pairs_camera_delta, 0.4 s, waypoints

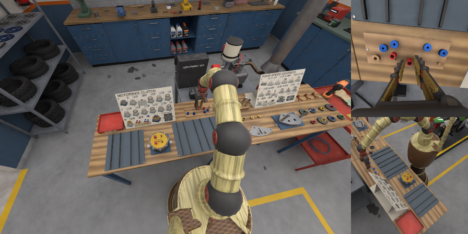R 205 -95 1142, -1 56 83, -95 27 -18, 28. Base. Camera 926, 0 -56 -83

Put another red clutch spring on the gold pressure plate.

position x=-1 y=+1 z=+1 rotation rx=+0.1 ry=+0.0 rz=+0.0 grip=-18
